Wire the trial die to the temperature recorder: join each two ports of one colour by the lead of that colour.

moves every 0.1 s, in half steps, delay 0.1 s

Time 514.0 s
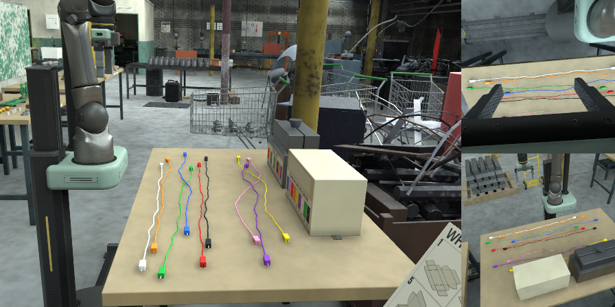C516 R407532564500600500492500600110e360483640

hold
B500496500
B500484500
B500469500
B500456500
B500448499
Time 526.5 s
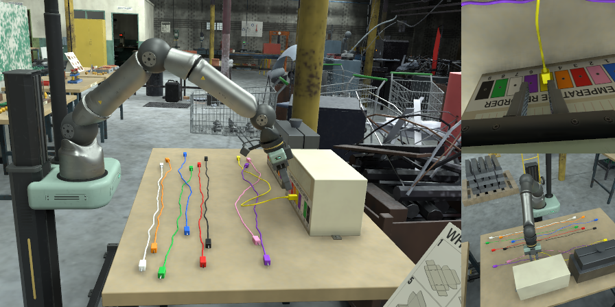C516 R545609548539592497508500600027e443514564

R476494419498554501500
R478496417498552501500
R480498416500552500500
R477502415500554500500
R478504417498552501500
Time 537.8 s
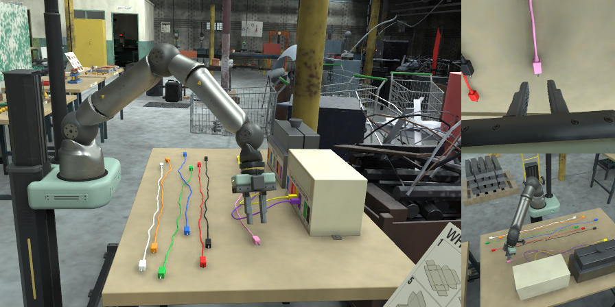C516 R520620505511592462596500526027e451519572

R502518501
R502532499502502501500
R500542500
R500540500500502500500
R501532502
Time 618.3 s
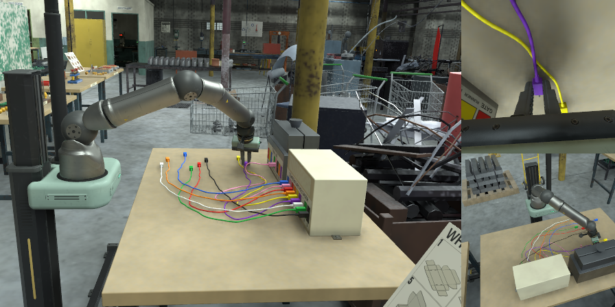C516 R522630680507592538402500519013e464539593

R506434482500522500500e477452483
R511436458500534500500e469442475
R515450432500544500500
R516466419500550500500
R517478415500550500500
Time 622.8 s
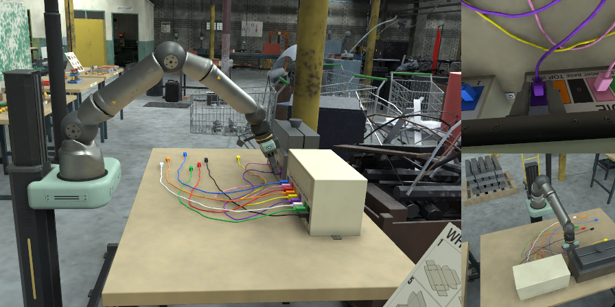C516 R546620618538592503492500600022e452518589

R487466506500496500505
R474450517500490500500
R466450542500480500500
R465468569500464500500
R468486589500454500500
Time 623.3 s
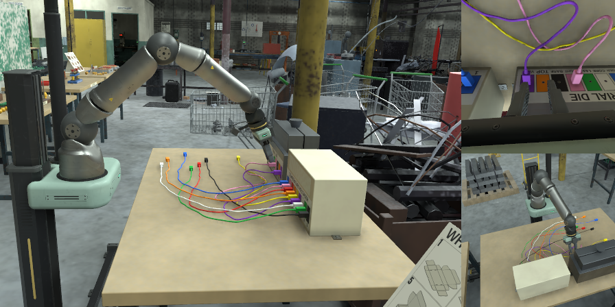C516 R539609627537592509475500597027e446511588

R468494596500450500500e506508492
R468496598500450500500
R469498593500452500500
R470502595502452499500
R470504595502450501500
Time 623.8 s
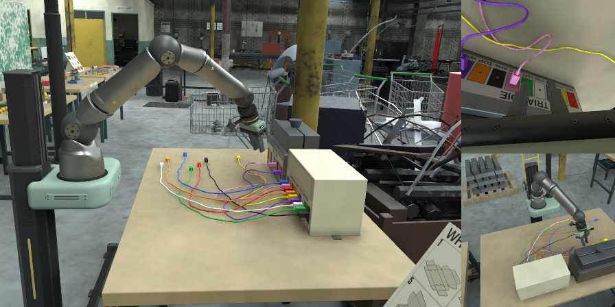C516 R530608654529592525434500575027e449515589

R470506595501450502500
R468508596500452500500
R468512596502452499500
R468516591502450499500
R470524589502452499500e534558532
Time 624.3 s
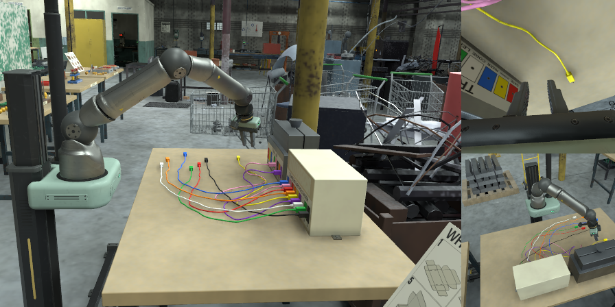C516 R522611680513592536406500535027e457526595

R469530585500454500500e533562537
R471534576500462500500
R474532567502474499500
R479524551502484499500
R486514533
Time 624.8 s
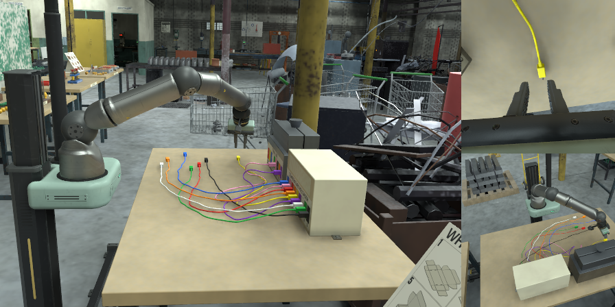C516 R514619700501592539400500505027e463539606

R494508516
R498504507500500500500
hold
hold
R502506499
R502516501500498500500
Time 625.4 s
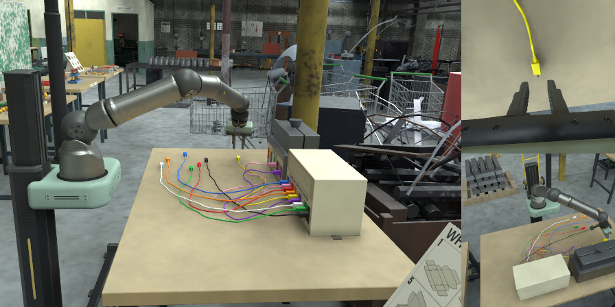C516 R513620702501592539400500504027e463541608

R502532501500496500500
R502542501500496500500
R500538500
R500532500
R500522500
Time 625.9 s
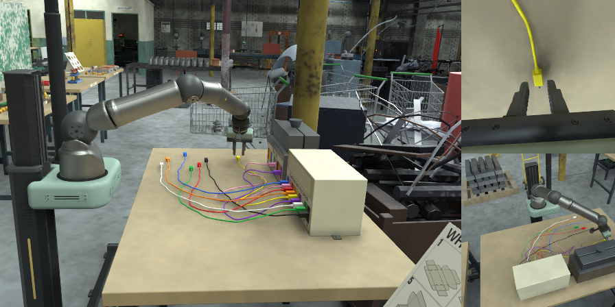C516 R514629702500592539400499502027e465546609

R500514500
hold
hold
R500500500500500500472
hold
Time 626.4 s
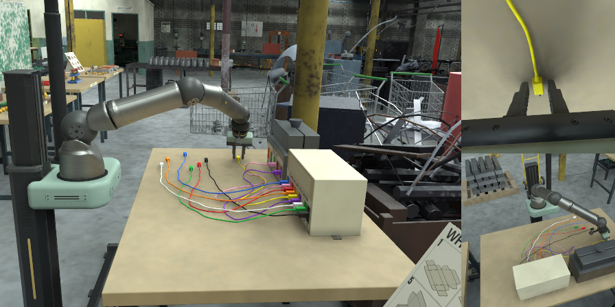C516 R514632702500592539400500502027e465547609

hold
hold
hold
hold
R500486500
R501472498500502500500
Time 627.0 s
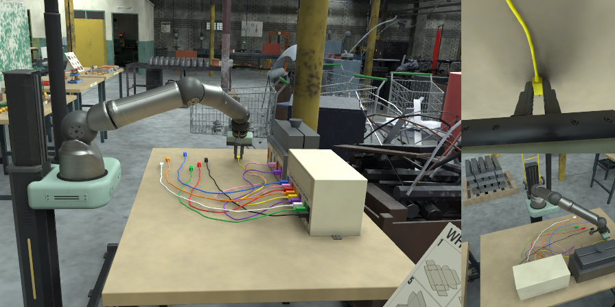C516 R514631702500592539400500502013e465546609

R503456495500516500500
R505448495500530500500
R508446490500542500500
R512452482500550500500
R516460473500552500500e467442501
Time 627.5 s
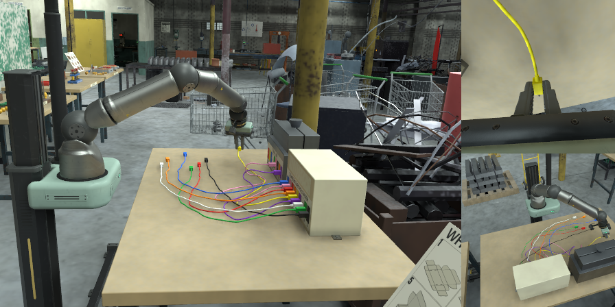C516 R516618699512592537405500532013e459532609

R519468464498554501500e468450502
R525478456498554501500
R525484456500552500500
R527490453500552500500
R527496453500554500500
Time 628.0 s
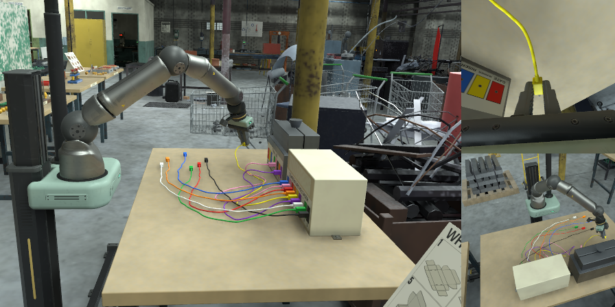C516 R522612688529592526433500575013e450520611

R527498455500554500500
R529502455498552501500
R530506457498552499500
R531514463499550498500
R529524478500540500500
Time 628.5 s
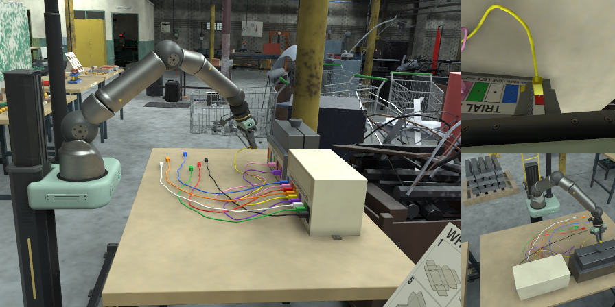C516 R530613676538592509478500598013e446518619

R527536491500530500500
R520532499500516500500
R513522501
R508512498
hold
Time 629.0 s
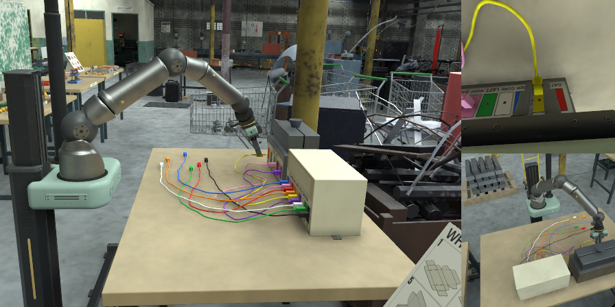C516 R535620675539592504492500600013e449525623

hold
R510500499499500502500
R519502501
R519502501501500502500
R513498501
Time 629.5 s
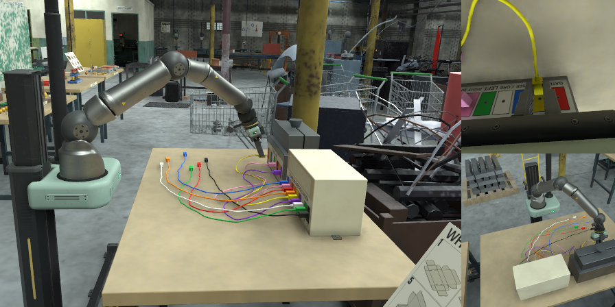C516 R538620675537593503492500600013e451528623

R513498503
R515502502
R517502502
R523502502
R523502502
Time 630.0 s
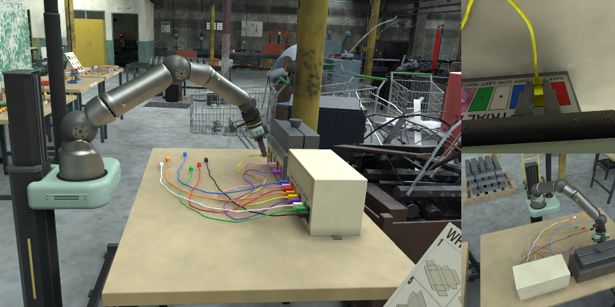C516 R541620675536593503492500600013e453531623

R525502502
R525502502
hold
R517502502501500496500
hold
hold
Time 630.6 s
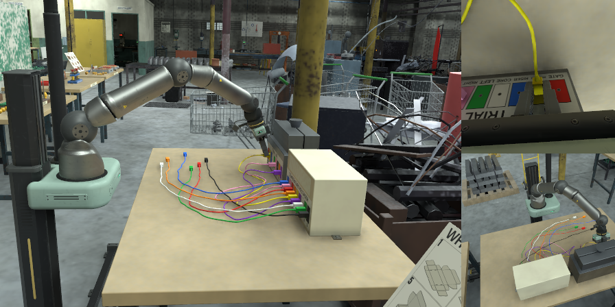C516 R542620675535594502492500600013e454533624

R508502500
R498502499
hold
R496500499
hold
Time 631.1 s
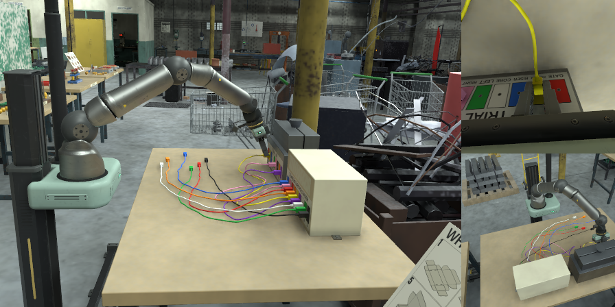C516 R542620675537593503492500600013e453531623

hold
R496500499500500500510
R496500499500500500509
hold
hold
R500494500
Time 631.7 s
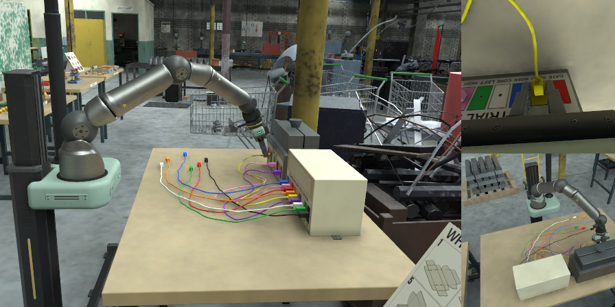C516 R542620675538593503492500600022e453530623

R496482501
R485466500500496500505
R469450502500486500500
R453450504500472500500e478448463
R441468512500458500500
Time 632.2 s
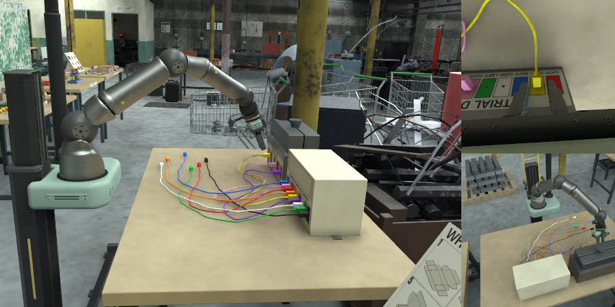C516 R535610676537593508481500598027e449521619

R436486515500450500500
R432492518500448500500
R432496518500450500500
R432500518500450500500
R430502519500448500500
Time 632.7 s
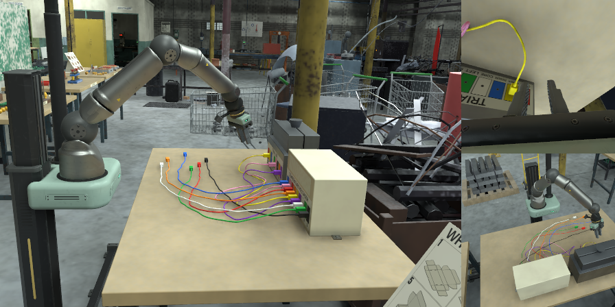C516 R517608681530592524437500578027e444512607

R430502519501448502500
R432504518501450502500
R434510518500450500500
R432514518500448500500
R434516518501448502500e524520465
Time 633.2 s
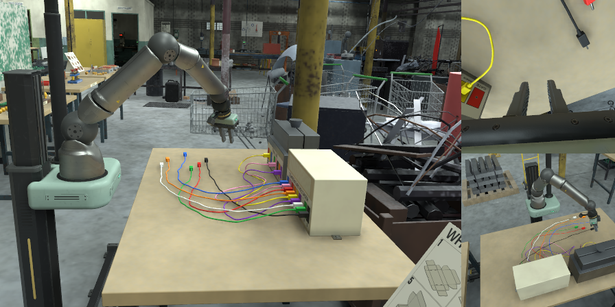C516 R498610686515592535407501538027e446512598

R438522517502450501500e529528469
R442528514502452499500e529532478
R445532513500458500500e526530487
R451532511501466502500
R459526511501478502500
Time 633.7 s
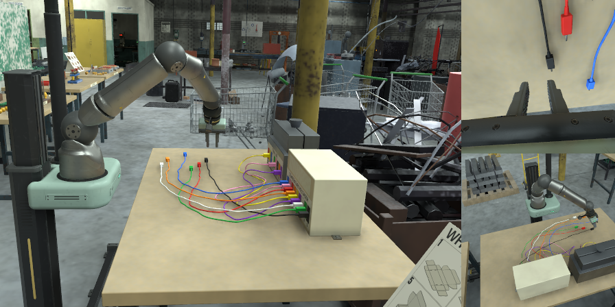C516 R482618689498592539400500496027e453520593

R471518508500490500500
R483510505
R494504502
R500500500500500500500
R500500500
hold
R502504499
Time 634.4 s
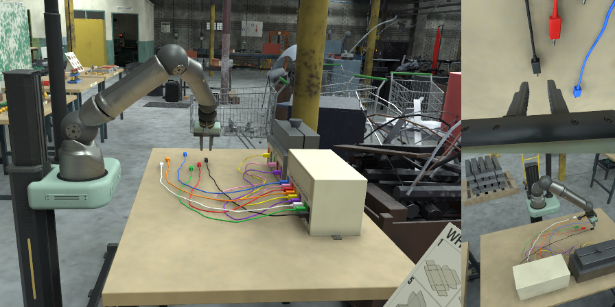C516 R478620691497592539400500491027e453520594

R504512499500498500500
R504524499
R502538499500498500500
R500542500500496500500
R500536500
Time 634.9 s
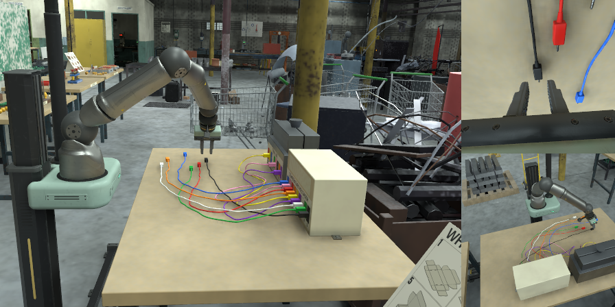C516 R478627690496592539401500490027e456525596

R499526498500500500500
R498518501
R500510500
hold
hold
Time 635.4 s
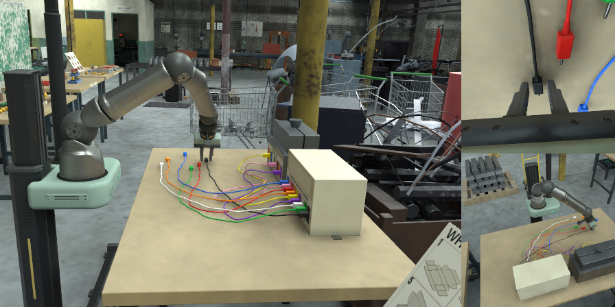C516 R478632691496592539401500489027e457527597

R500500500500500500472
hold
hold
hold
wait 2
R503486497
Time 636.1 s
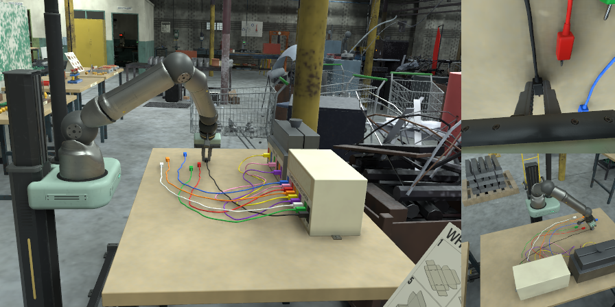C516 R478632690496592539401500489013e457527597

R507468494500502500500
R511444489500512500500
R518428483500524500500
R536436464500538500500
R553458444500548500500
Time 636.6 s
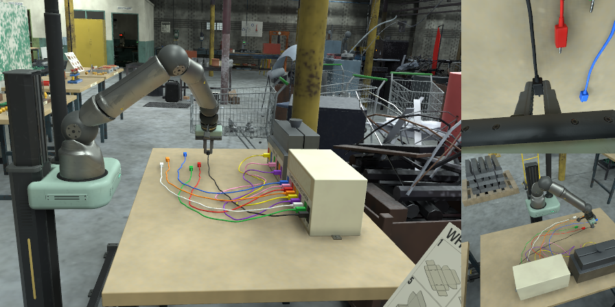C516 R482619687501592539400500502013e450516592

R563474435500552500500
R565480435500552500500
R565486433500552500500
R566490431500552500500
R566494431500554500500e483484505
